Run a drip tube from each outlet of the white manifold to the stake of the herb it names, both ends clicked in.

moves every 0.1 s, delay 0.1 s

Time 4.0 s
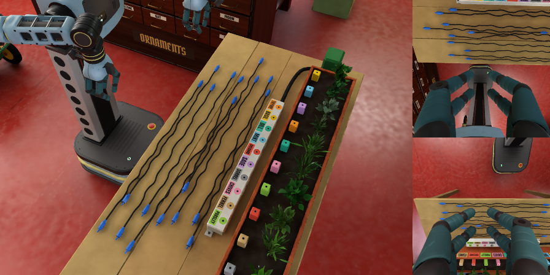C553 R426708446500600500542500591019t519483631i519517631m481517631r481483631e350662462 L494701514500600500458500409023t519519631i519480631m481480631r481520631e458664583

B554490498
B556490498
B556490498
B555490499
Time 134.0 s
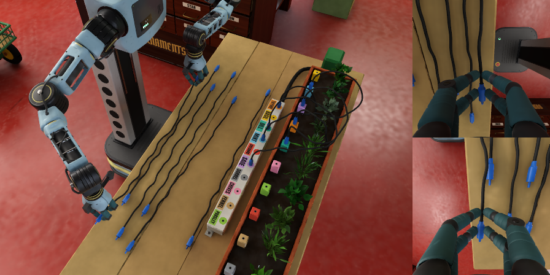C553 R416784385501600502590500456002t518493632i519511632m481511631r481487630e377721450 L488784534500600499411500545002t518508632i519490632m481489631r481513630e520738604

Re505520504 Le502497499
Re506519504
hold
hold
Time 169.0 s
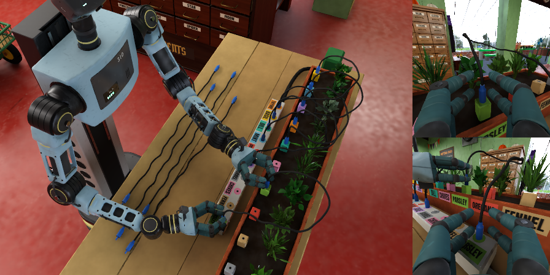C553 R511780379599497515515492401023t518480631i519520631m481520631r481480631e387770401 L546758401565497424424501435023t518520631i519480631m481480631r481520631e471764508

R498499501 L499499502
R495499500500500501500 L497498504501500501500
R489498499499498503500 L492497511502499503500e512499518
R483496498498497505500 L485495520505498506500
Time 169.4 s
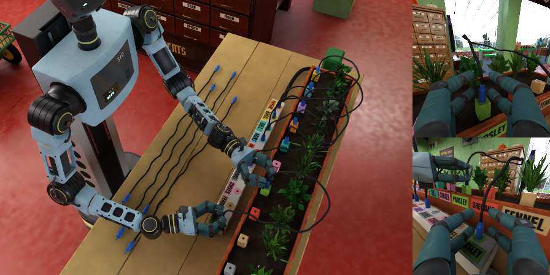C553 R511780379599497515515492401023t518481631i519520631m481520631r481480631e386770400 L546758401565497424424501435023t518520631i519480631m481481631r481520631e471764509

R478493498498495508500 L476493530507496509500
R477491498498493510500e472477461 L467492538510496511500
R478489498497492512500e475470454 L461491545512495513500
R479489498497491513500 L458491548514495515500
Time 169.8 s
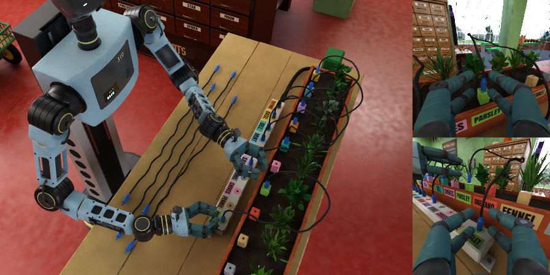C553 R504779378598506520520491402023t518481631i519520631m481520631r481480631e378766392 L540756410568508427427499432023t518520631i519480631m481481631r481520631e476764521

R481488497496491514500 L460492549514495516500e503498531
R481488498496490515500 L466494547514495516500e503497523
R481487497496490516500 L475499544515494516500e504496515
R480488497497490516500 L486504539515494517500e506496507
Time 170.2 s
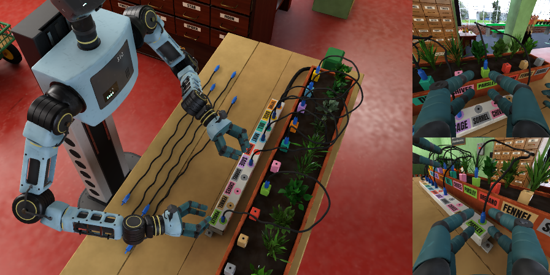C553 R498776377594521528530491405023t518481631i519520631m481520631r481480631e372753376 L527753424569529433431498428023t518520631i519480631m481481631r481520631e477763533

R479487495496490516500 L494508536516494517500e507495502
R479487496496490516500 L499510534516494518500e508495498
R479487496496490516500 L502511533516494517500e509495497
R479488496496490515500 L503511533516494517500e509495497
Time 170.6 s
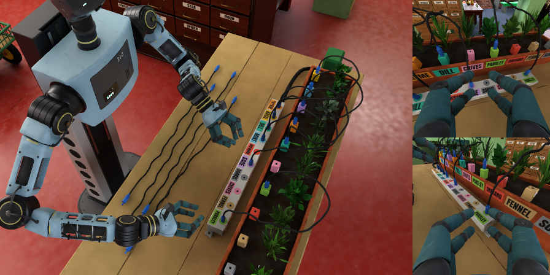C553 R490772375583541538544494410023t518481631i519520631m481520631r481480631e369739365 L522756439564555446437498423023t518520631i519480631m481481631r481520631e479762535

R479490496495491515500 L503511533515497515500e509494501
R479493497494491514500 L503511533515503512500
R479497497493492513500 L503511533514509508500
R479500497491493512500 L503510533513514506500
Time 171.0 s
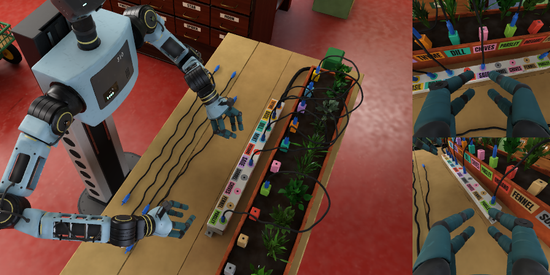C553 R483769374569557544554498416023t518481631i519520631m481520631r481480631e369728360 L523761450553574460439501421023t518520631i519480631m481481631r481520631e482760536

R479503497490494511500 L503509533512518504500
R479504498490494511500 L503509532511520503500
R480504498490494511500 L503509532511520503500
R480504497490494511500 L502510532511520503500
